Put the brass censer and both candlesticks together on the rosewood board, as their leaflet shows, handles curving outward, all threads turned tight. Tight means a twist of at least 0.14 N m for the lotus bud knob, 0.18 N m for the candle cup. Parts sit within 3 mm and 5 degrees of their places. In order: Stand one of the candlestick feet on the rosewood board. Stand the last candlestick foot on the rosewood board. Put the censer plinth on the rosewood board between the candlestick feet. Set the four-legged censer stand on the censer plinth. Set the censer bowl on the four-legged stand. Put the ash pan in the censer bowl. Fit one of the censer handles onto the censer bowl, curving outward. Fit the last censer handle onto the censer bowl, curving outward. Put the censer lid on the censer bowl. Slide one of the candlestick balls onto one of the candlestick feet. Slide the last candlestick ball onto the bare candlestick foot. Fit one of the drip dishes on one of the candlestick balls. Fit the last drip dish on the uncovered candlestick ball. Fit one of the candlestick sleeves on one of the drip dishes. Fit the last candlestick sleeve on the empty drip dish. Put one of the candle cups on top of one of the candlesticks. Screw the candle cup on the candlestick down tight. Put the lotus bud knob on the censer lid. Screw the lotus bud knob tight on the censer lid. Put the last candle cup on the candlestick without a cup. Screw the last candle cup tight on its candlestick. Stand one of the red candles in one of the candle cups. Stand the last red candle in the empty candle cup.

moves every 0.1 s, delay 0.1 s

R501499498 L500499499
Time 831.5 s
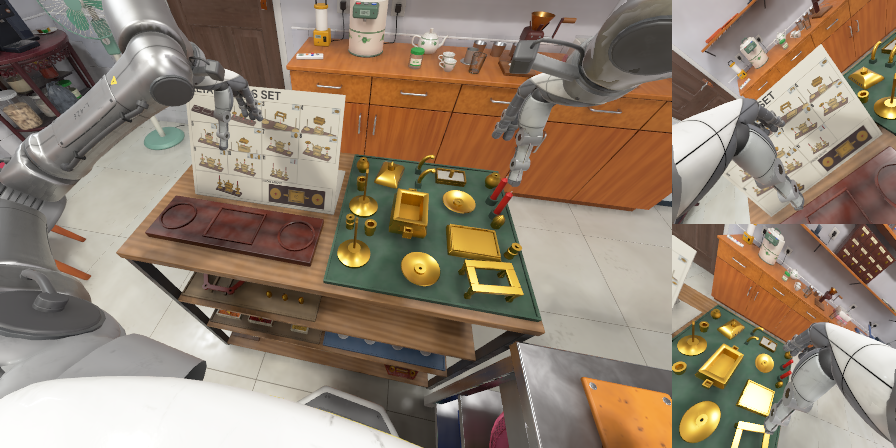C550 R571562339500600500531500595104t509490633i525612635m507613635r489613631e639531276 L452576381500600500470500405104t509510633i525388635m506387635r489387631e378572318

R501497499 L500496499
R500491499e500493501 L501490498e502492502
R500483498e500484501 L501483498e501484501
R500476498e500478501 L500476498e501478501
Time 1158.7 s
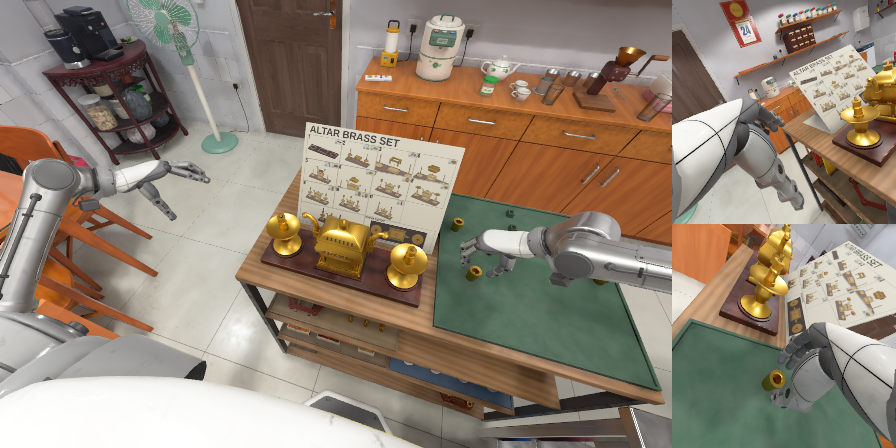C550 R594647335500600500421500561042t514522634i526580636m506580635r489544571e651553255 L410617370544589512445537426104t509510633i525388635m506387635r489387631e372609264

R500509499
R500506499
R500503499
hold
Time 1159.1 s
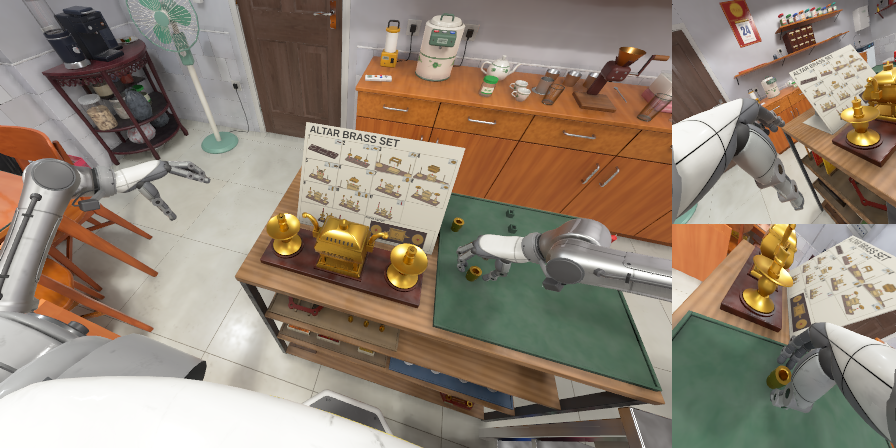C550 R594652335500600500421500561042t514522634i526580636m506580635r489544571e651556255 L410617370544589512445537426104t509510633i525388635m506387635r489387631e372609264

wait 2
Rt501503500i500496500m500497500
Rt501505500i500495500m500496500
Ri500495500m500496500
Rt501504500i500494500m500496500
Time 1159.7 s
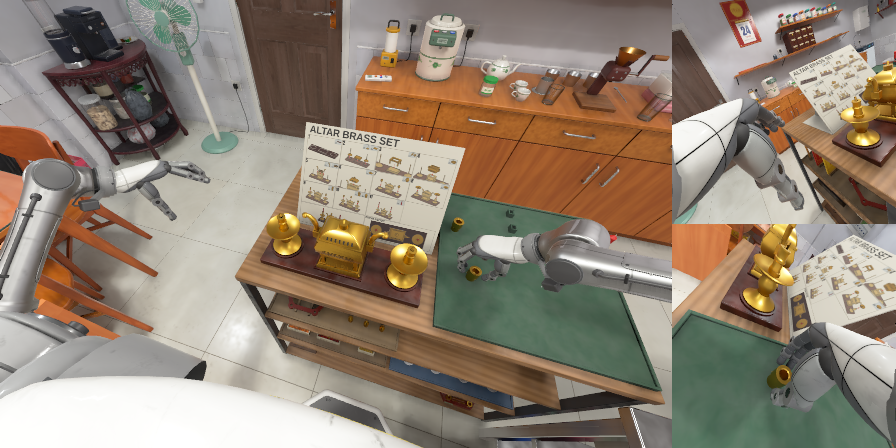C550 R594652335500600500421500561037t514524634i526577636m506577635r489544571e651556255 L410617370544589512445537426104t509510633i525388635m506387635r489387631e372609264

Rt500503500i500495500m500496500
Rt500503500i500494500m500496500
Rt500503500i500494500m500496500
Rt500503500i500494500m500496500
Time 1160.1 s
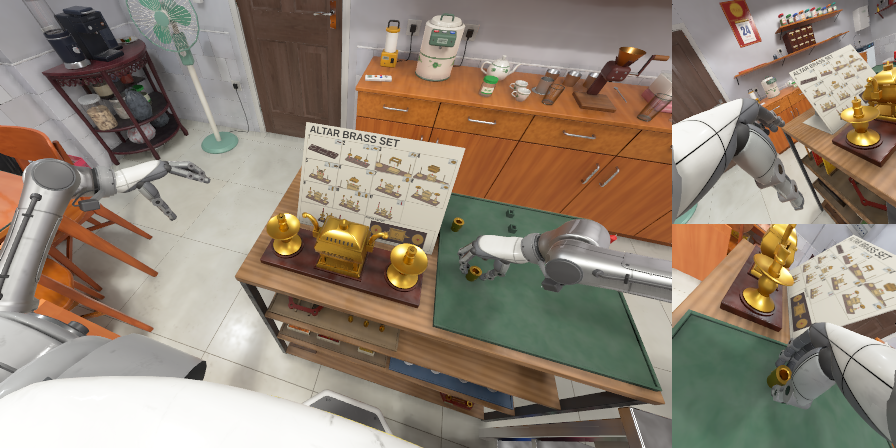C550 R594652335500600500421500561027t515528634i526570636m506572635r489544571e651556255 L410617370544589512445537426104t509510633i525388635m506387635r489387631e372609264

Rt500499500i499499499m500496500
R501500498i499500499m500495500
Rt500505499i499495499m500499499
Rt501512498i499492499m500498499r500500498
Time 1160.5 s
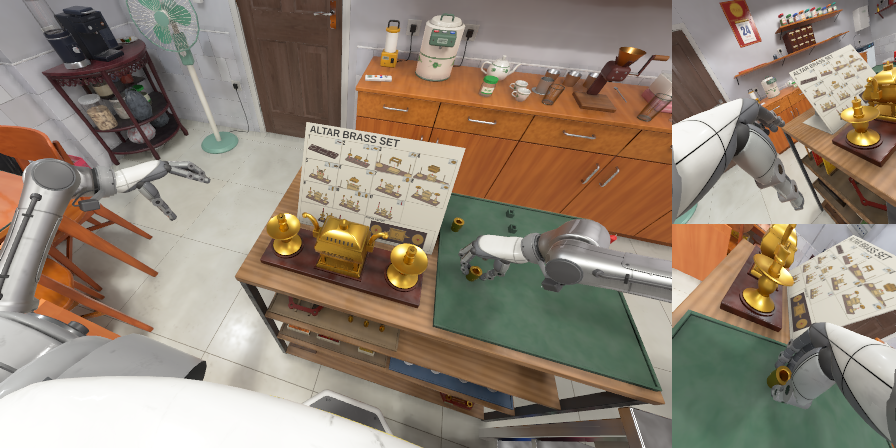C550 R594652335500600500421500561025t515527634i526568635m506568635r489544571e651556255 L410617370544589512445537426104t509510633i525388635m506387635r489387631e372609264

Rt501514497i499491498m500497498r500500497
Rt501513497m500495498r500500497
R500499499t501513497r500500497
R500497499t501513497r500500497
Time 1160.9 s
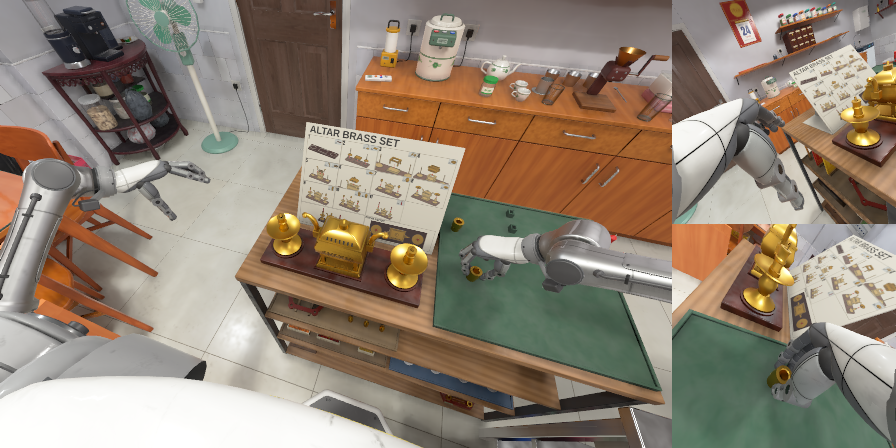C550 R594652335500600500421500561022t515530634i526567636m506569635r489544568e651556255 L410617370544589512445537426104t509510633i525388635m506387635r489387631e372609264

R500494499t501513497i498491498m500495498r500500497
R500491499t501513497r500501497
R500486499t501513496r500501497
R500482499t501513497r500501497
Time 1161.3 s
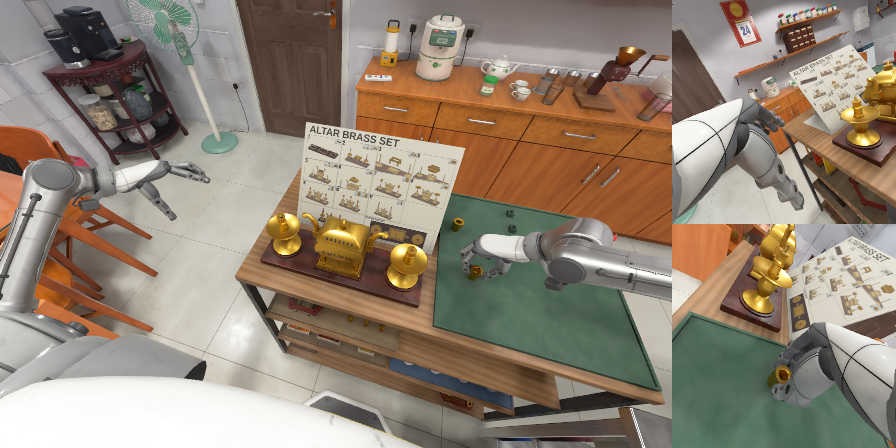C550 R594650335500600500421500561022t515530634i526567636m506568635r489544564e651555255 L409617370544589512445537426104t509510633i525388635m506387635r489387631e372609264

R500481499t501515496i499491497m500494498r500501497
R500485499t501517496i498490497m500493498
R500490499t501518495i498489496m500493497r500501499
R500495499t501518495
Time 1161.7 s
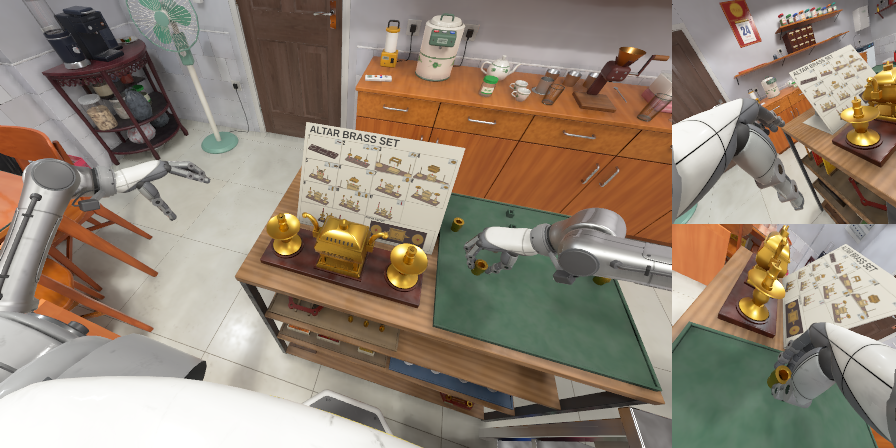C550 R594643335500600500421500561021t515530634i526567636m507568635r489546561e652551253 L410617370544589512445538426104t509510633i525388635m506387635r489387631e372609264

R500497499t501518495
Rt501518495
Rt501518495
Rt501518495
Rt501518495
Rt501518495
Rt501518495
R496497496500497500500t501518495e499494504
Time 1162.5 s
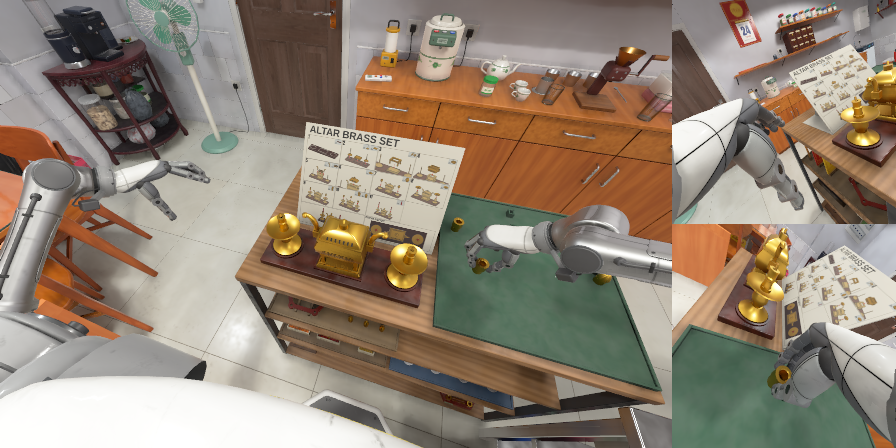C550 R594642335500600500421500561021t515530634i526566636m507568635r489546560e652550253 L410617370544589512445537426104t509510633i525388635m506387635r489387631e372609264

R488492492500490500500t501518495
R482488489500485500500t501518495i498490497
R479486487500482500500t501518495
R478486486500481500500t501518495
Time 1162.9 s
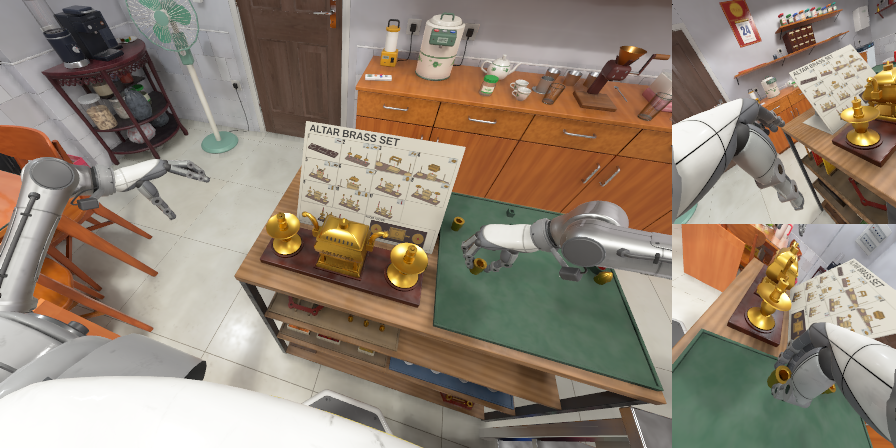C550 R589639333500600500414500551021t515530634i526566636m507568635r489546560e651547255 L410617370544589512445537426104t509510633i525388635m506387635r489387631e372609264

R478486486500481500500t501518495
R478487486499481500500t501518495
R478487486499480500500t501518495
R478486487499480501500t500518495
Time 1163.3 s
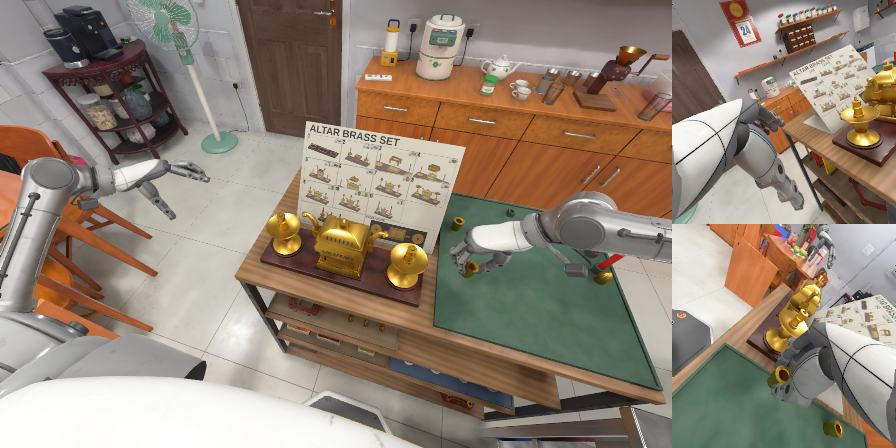C550 R580633327501600501403500526021t515530634i526567636m507568635r489546560e650545258 L410617370544589512445537426104t509510633i525388635m506387635r489387631e372609264

R479486488499481501500t500518495
R480486490500481500500t500518495e492498518
R481486493500481500500t500518495m500494498e490497521
R481486496499481500500t500518495e488499524
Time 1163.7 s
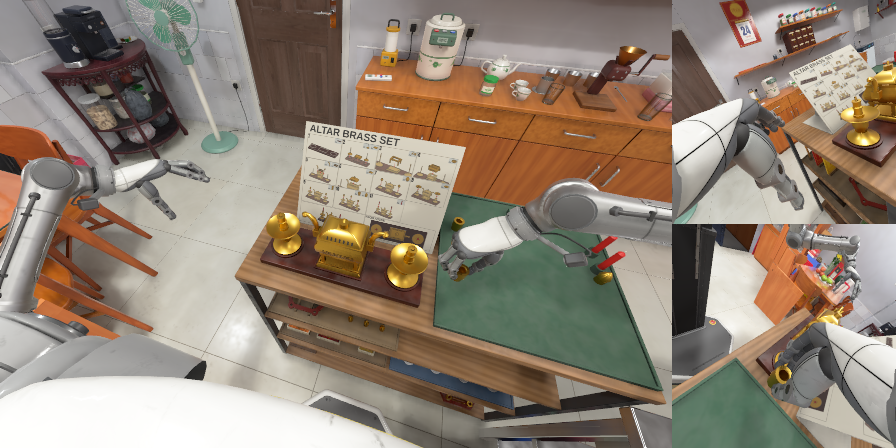C550 R571628323500600501400500498021t515530634i526567636m507568635r489546560e648545264 L410617370544589512445537426104t509510633i525388635m506387635r489387631e372609264

R482486498499481500500t500518495e487501524
R483486501500481500500t500517495e485499526
R484486503500481500500t500517495
R484486505500481500500t500517495
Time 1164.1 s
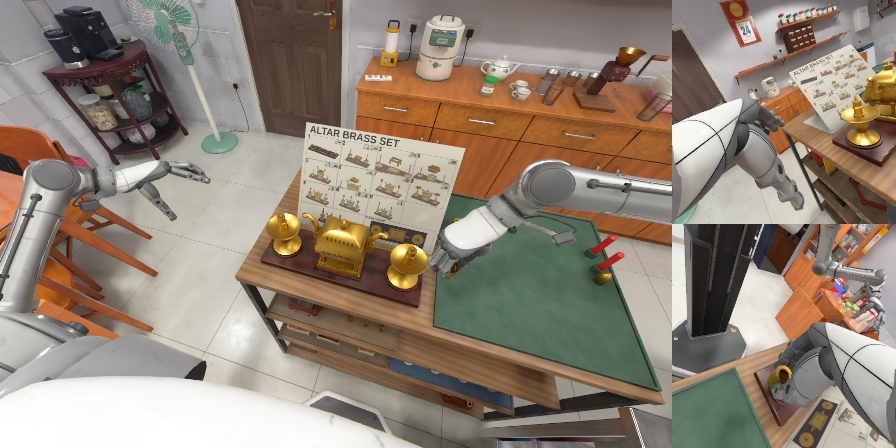C550 R563623322500600501405500470021t515530634i526567636m507568635r489546560e643544273 L410617370544589512445537426104t509510633i525388635m506387635r489387631e372609264

R485486506500481500500t500517495m499493497
R486487508499481500500t500517495
R486487510499481500500t500517495
R486486511500481500500t500517495
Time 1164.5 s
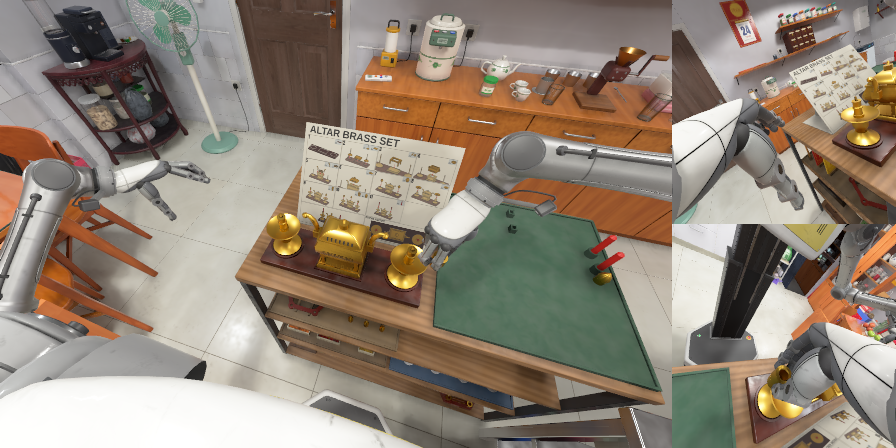C550 R557618325500600500417500444021t515530634i526567636m506568635r489546560e635544283 L410617370544589512445537426104t509510633i525388635m506387635r489387631e372609264

R487486511500481500500t500517495e474496527
R487486511500482499500t500517495m500494498e473494525
R487487511500482499500t500517495e472495524
R488491510501483500500t500517495
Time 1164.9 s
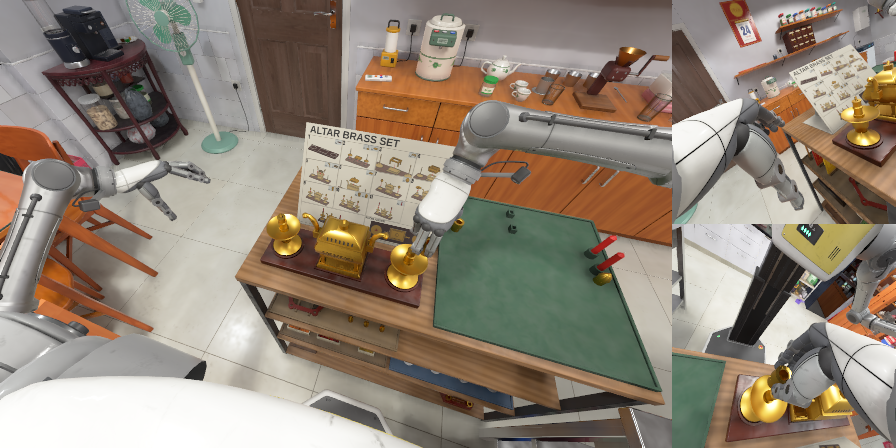C550 R551612330500600500436499423021t515530634i526567636m506568635r489546560e625543294 L410617370544589512445537426104t509510633i525388635m506387635r489387631e372609263

R491499507500486500500t500517495
R495504504500492500500t500517495
R498504501500497500500t500517495
R500502499t499517495
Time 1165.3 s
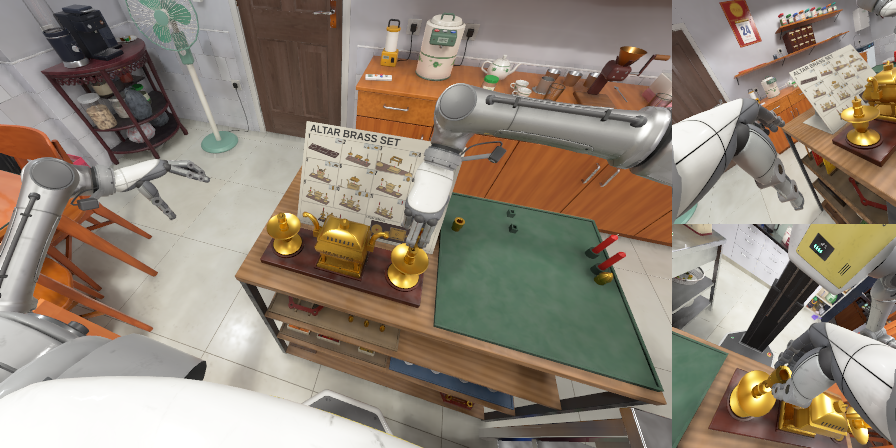C550 R547610334499600500452499412021t515530634i526567636m506568635r489546560e617543300 L410617370544589512445537426104t509510633i525388635m506387635r489387631e372609263

R501500498501500499500t499517495
Rt499517495
Rt499517495
Rt499517495
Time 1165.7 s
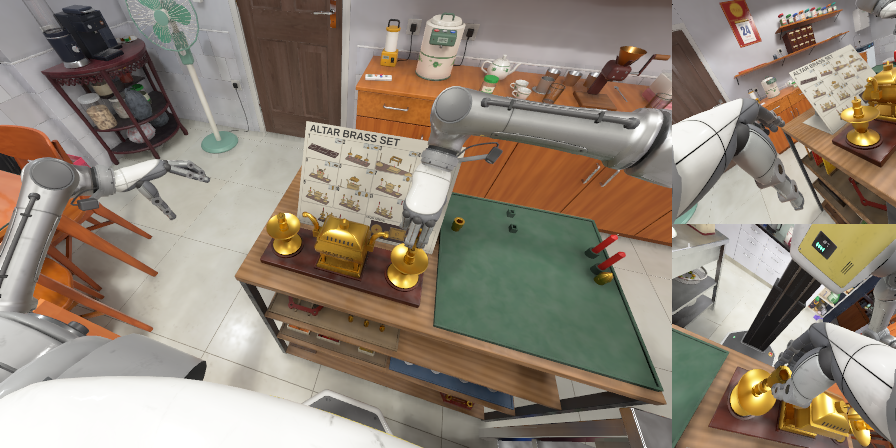C550 R547611334500600500453500412021t515530634i526567636m506568635r489546560e617543301 L410617370544589512445537426104t509510633i525388635m506387635r489387631e372609263

Rt499517495
Rt499517495
Rt499517495
Rt499517495
R501501498t499517495
R502504498t499517495
R502505498499500500500t499517495
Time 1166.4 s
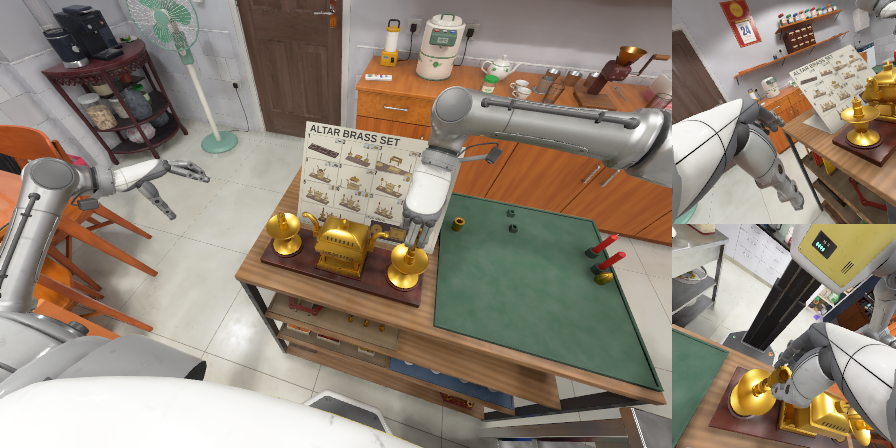C550 R547611334500600500453500412021t515530634i526567636m506568635r489546560e617544301 L410617370544589512445538426104t509510633i525388635m506387635r489387631e372609263

R502505499t499517495i499490497
R501505499t498517495
R500504498t498517495
R500504498t498517495
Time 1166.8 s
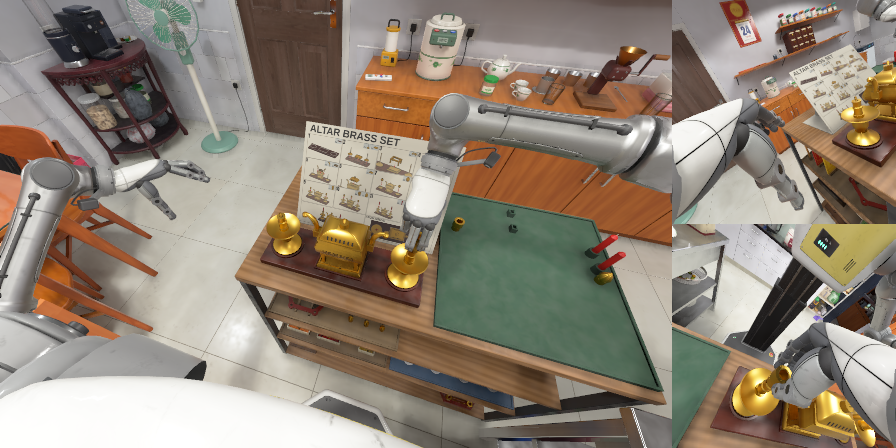C550 R547614334500600499453499412021t515531634i527567636m506568635r489546560e617545301 L410617370544589512445537426104t509510633i525388635m506387635r489387631e372609263

R501503498t498517495
R501502499t498517495
Rt498517495
Rt498517495
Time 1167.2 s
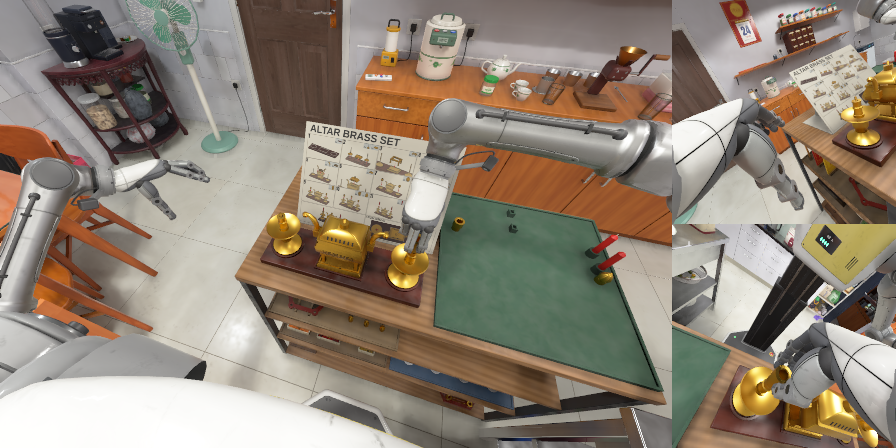C550 R547616334500600499453499412020t515531634i527567636m506568635r489546560e617547301 L410617370544589512445537426104t509510633i525388635m506387635r489387631e372609263

Rt498517495
Rt498517495
Rt498517495
Rt498517495
R501500498t498517495
Rt498517495
R501501498501506500500t498517495
R501501499501518500500t498517495e511498492
R502500499500532500500t498517495
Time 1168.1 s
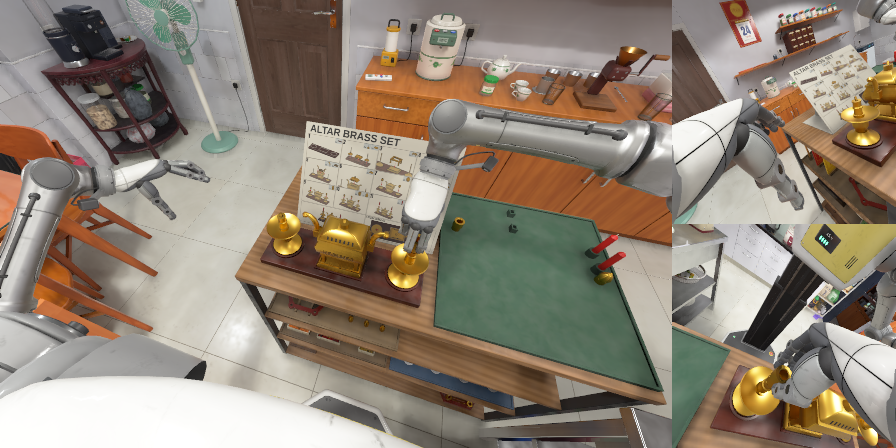C550 R547616334500600500450500413020t515531634i527566636m506568635r489546560e617547300 L410617370544589512445538426104t509510633i525388635m506387635r489387631e373609263

R502500498500545501500t498517495e531494475
R502500499501553501500t498517495i497490497
R502500499501555500500t498517495
R502501499501552500500t498516495e526479471
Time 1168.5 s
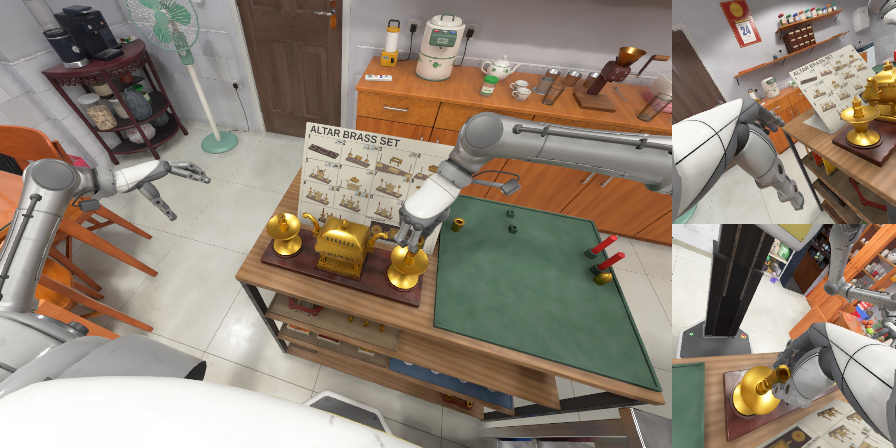C550 R547616335501600500410501456020t515531634i527567636m506568635r489546560e629544291 L410617370544589512445538426104t509510633i525388635m506387635r489387631e372609263

R502501499501545501500t498516495i497489496e516472479
R503500499501540501500t498516495m501495498
R503500499501537501500t498516495e509489486
R501501498501535501500t498516495
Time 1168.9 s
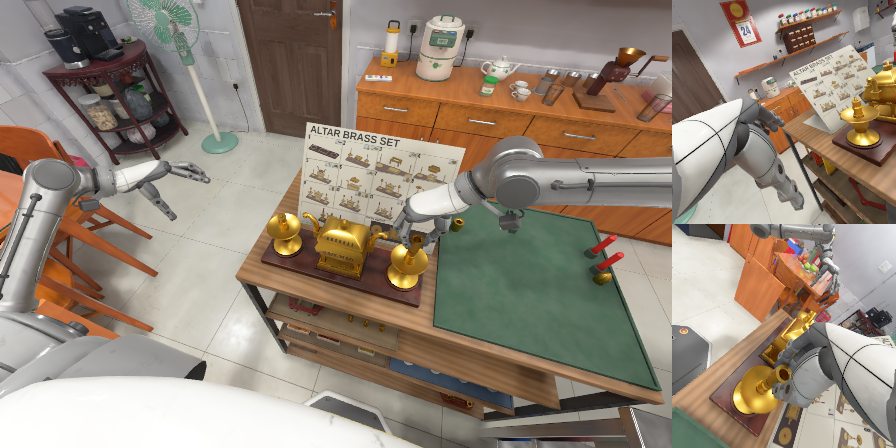C550 R547617335502600499403502523020t515531634i527567636m506568635r489546560e636534282 L410617370544589512445538426104t509510633i525388635m506387635r489387631e373609264

R501501497501535501500t498516495
R502501498501540500500t498516495
R502500498501548500500t498516495m500494498
R501500499501554500500t498516495
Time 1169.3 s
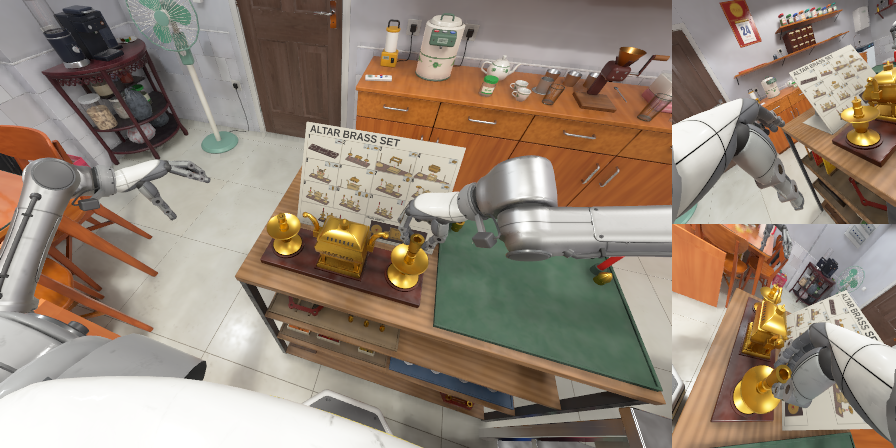C550 R547616335501600498428502569020t515531634i527568636m507568635r489546560e641544276 L410617370544589512445538426104t509510633i525388635m506387635r489387631e372609264

R501500499502555500500t498516495e480538521
R501500499501555499500t498516495
R501500499501556499500t498516495e461525538
R501500498500555498500t498516495e456515541
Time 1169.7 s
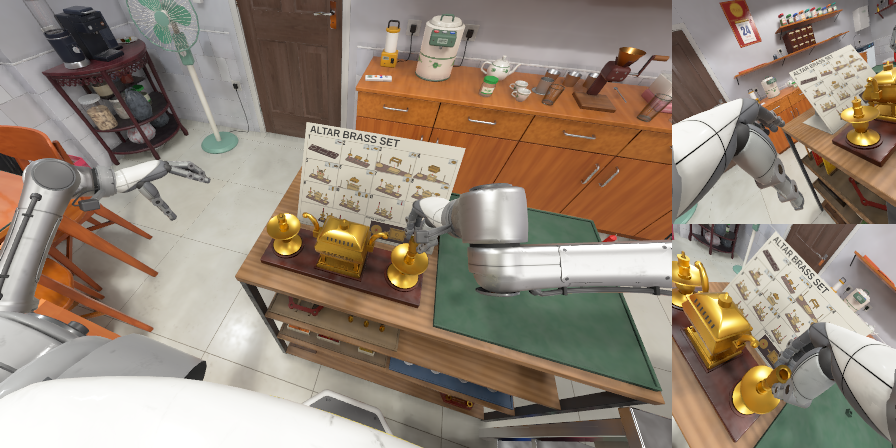C550 R548617335499600499499501600020t515531634i527567636m507568635r489546560e634560283 L410617370544589512445537426104t509510633i525388635m506387635r489387631e372609264

R501500498500555498500t498516495e453489544
R501500498500550498500t498516495m500495498e458468540
R501499498500540498500t498517496e465461531
R502499498499526498500t498517496e474471520
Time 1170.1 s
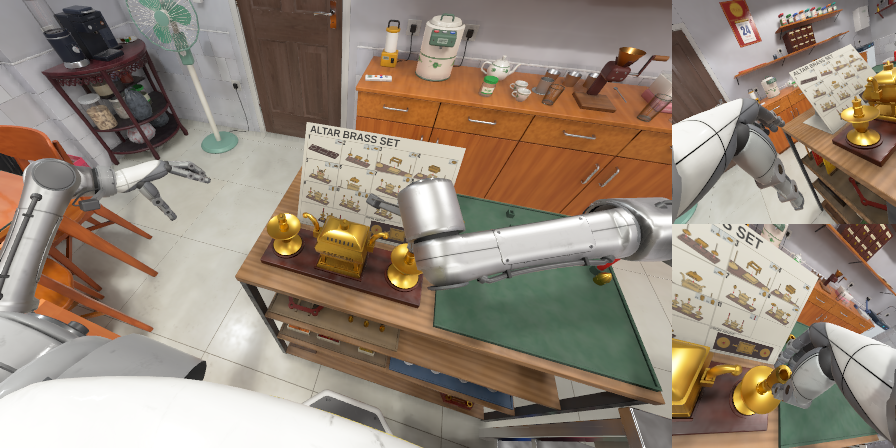C550 R548617335498600500569501572020t515530634i527567636m507567635r489546560e618558299 L410617370544589512445537426104t509510633i525388635m506387635r489387631e373609264

R502499498499512498500t498517496
Rt498517495
Rt498517495
R501500499500500500500t498517495
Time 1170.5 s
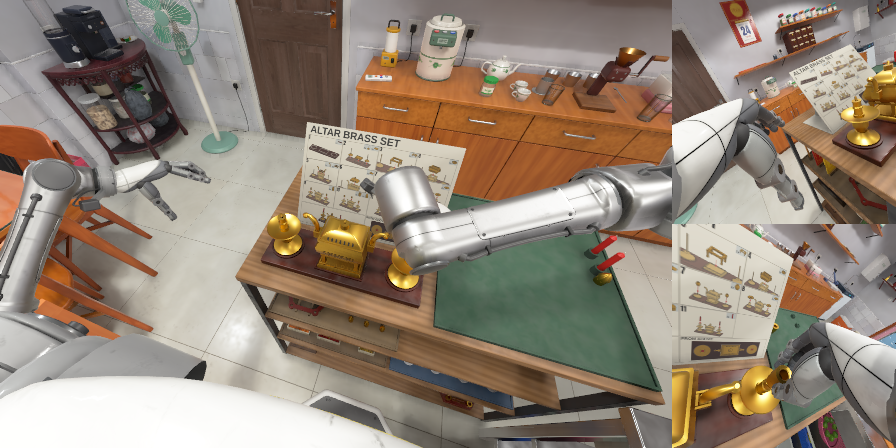C550 R548617334500600500585500553020t515530634i527567636m507567635r489546560e612551304 L410617370544589512445537426104t509510633i525388635m506387635r489387631e373609263

Rt498517495
Rt498517495
Rt498513497i498492498m500496499
Rt499504499i499497499m500499499
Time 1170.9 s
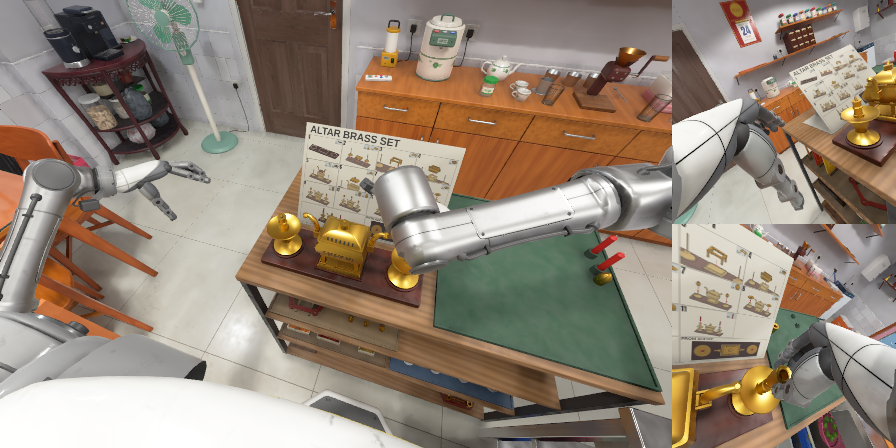C550 R548617335500600500584500553022t515530634i527567636m507568635r489546560e611551304 L410617370544589512445538426104t509510633i525388635m506387635r489387631e373609263

Rt500499500i500501500m500501500
hold
Ri500501500m500501500
Rt500500499i500501500m500501500
Rt500498500i500503500m500503500
Rt500497500i500504500m500504500
Rt500497500
Rt500499500r500499502
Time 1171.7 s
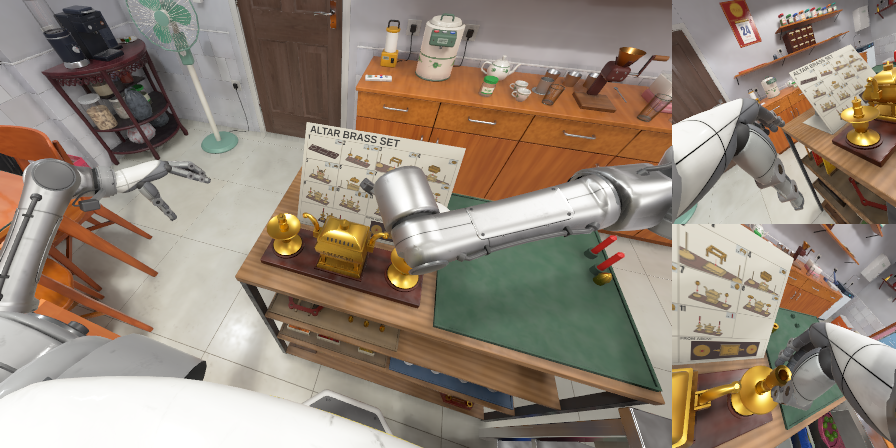C550 R548617335500600500585500553030t515526634i527572636m507572635r489546560e611551304 L410617370544589512445538426104t509510633i525388635m506387635r489387631e373609263

R501499499500498500500t500501500i499502499m500501500r500498505e501494500
R501499499500488500500t500502500r500499506e503478500
R500499499500474500500m500501500r500499506e512474493 Le500500502
R500499499500460501500r500499505
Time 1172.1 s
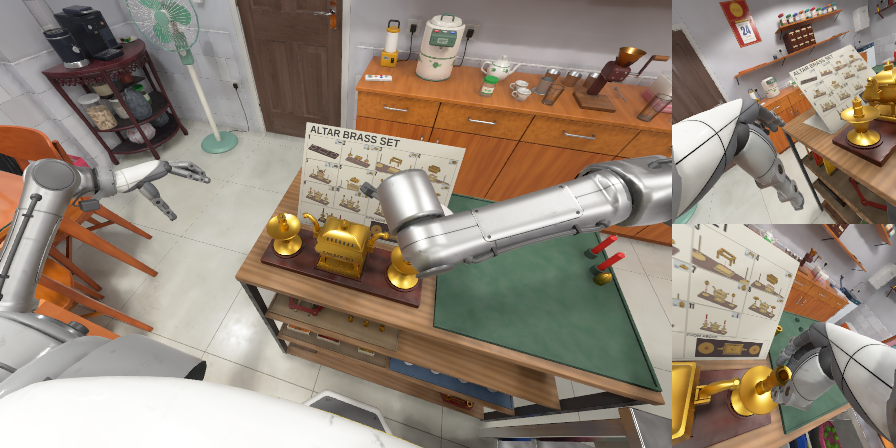C550 R548617335500600499577500563032t515526634i526574635m507573635r489545566e612547304 L410618370544589512445537426104t509510633i525388635m506387635r489387631e373609263

R501499498500449501500t500501500e539486472
R502499498500444501500r500500502
R501499498501443501500e542489461
R500499498500443502500r500500501
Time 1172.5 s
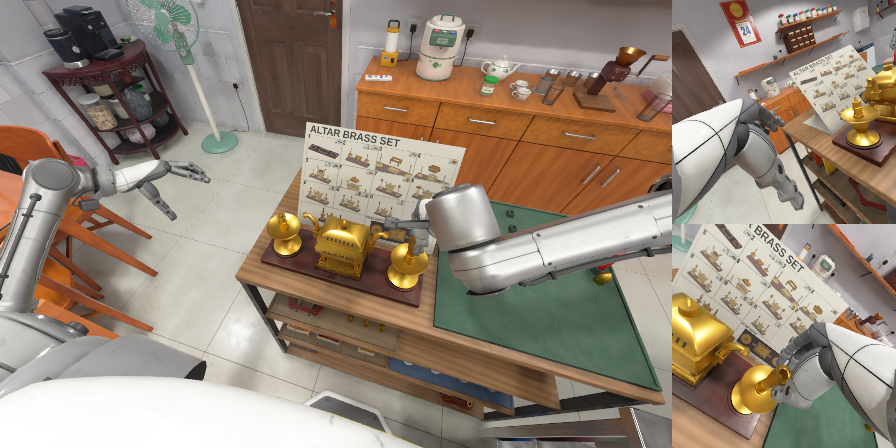C550 R547617335501600499515501599031t515527634i526575635m507574635r489544570e625540294 L410617370544589512445538426104t509510633i525388635m506387635r489387631e372609264

R500499499500443502500e529478466
R501499499500443502500
R500499498500443502500r500500501
R499499498500446503500e467432513
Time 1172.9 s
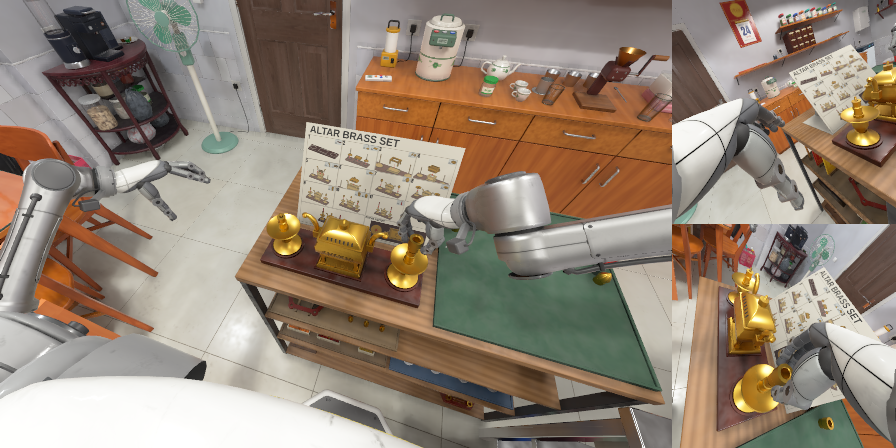C550 R547617335502600499436502577031t515527634i526575635m507574635r489544571e635531282 L410617370544589512445538426104t509510633i525388635m506387635r489387631e372609264

R498498500500450503500
R500495502501452502500e411423537
R501494503501453501500e428460532
R502497499499451499500e453494527
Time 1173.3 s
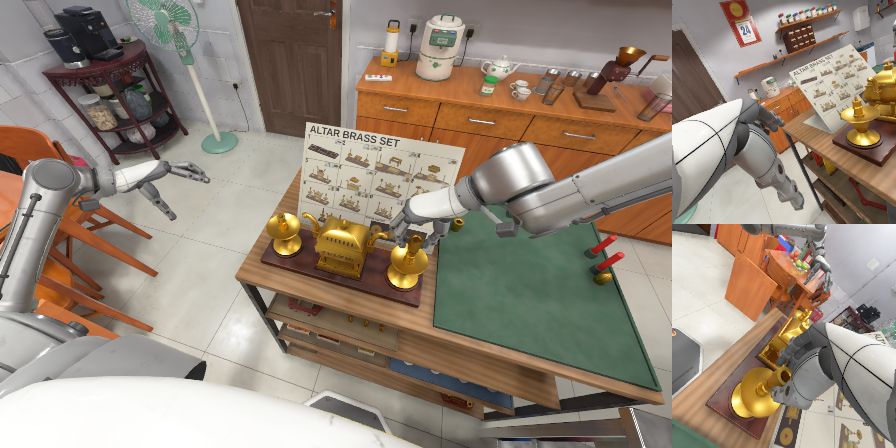C550 R546617335499600502401499514032t514526634i526575635m507574635r489544572e613501291 L410617370544589512445537426104t509510633i525388635m506387635r489387631e373609263

R505501496498448498500e470515525
R504501496498445499500t500503500e480527524
R502501497498443499500e486535523
R501501498499443499500e488539522
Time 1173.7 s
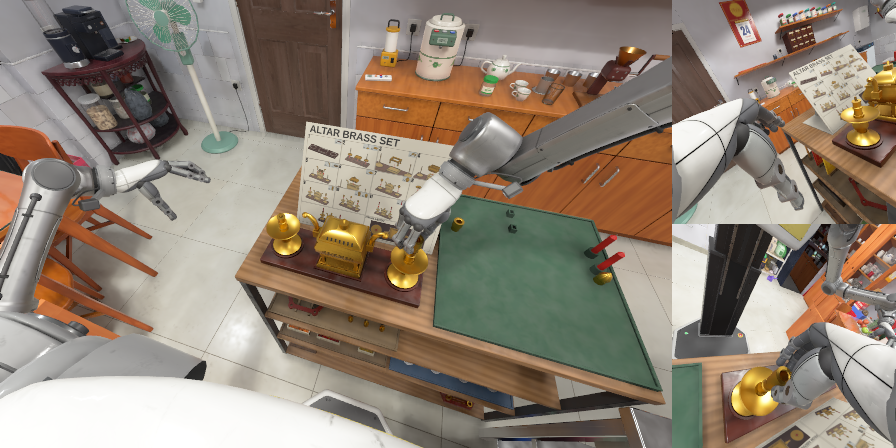C550 R547616334499600501420500441031t515527634i526575635m507574635r489544572e600504301 L410617370544589512444537426104t509510633i525388635m506387635r489387631e372609263

R501500498499443499500e486539521
R501500499499444499500t500501500
R501500499500444499500
R500499498500443499500
